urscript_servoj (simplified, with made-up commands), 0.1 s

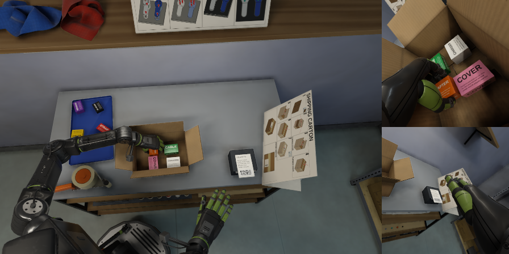R joints 76 70 -53 137 61 -76 53, 438 -221 298, 29 5 -95, 93 20 30, 30, tips 55 104 74, 27 144 97, 4 154 102, -18 145 97, -40 122 85. L joints 48 46 -53 94 66 -58 -6, 532 189 43, 0 0 -100, -73 68 0, 41, tips 14 -18 124, 20 -73 126, 4 -73 125, -12 -73 122, -28 -71 109. Torso joints 459. Base. Camera 314 -238 1237, 34 28 -90, 66 -75 1
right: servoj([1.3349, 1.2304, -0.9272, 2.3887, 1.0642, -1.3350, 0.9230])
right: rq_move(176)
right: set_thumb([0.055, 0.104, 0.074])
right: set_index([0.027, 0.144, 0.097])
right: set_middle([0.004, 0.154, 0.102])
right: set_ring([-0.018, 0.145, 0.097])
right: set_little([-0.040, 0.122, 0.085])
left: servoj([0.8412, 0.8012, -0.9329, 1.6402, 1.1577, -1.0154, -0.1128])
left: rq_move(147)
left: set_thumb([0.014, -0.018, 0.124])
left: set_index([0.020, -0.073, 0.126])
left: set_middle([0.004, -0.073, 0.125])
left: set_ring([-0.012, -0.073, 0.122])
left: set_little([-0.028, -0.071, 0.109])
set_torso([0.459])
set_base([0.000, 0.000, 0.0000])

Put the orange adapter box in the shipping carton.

right: set_index([0.027, 0.143, 0.096])
right: set_middle([0.004, 0.154, 0.101])
right: set_ring([-0.017, 0.145, 0.098])
right: set_little([-0.040, 0.123, 0.084])
left: servoj([0.8418, 0.8000, -0.9335, 1.6399, 1.1567, -1.0159, -0.1119])
left: rq_move(152)
left: set_thumb([0.014, -0.017, 0.124])
left: set_index([0.020, -0.074, 0.126])
left: set_middle([0.004, -0.074, 0.125])
left: set_ring([-0.012, -0.074, 0.122])
left: set_little([-0.028, -0.072, 0.109])
set_base([0.000, 0.000, -0.0001])
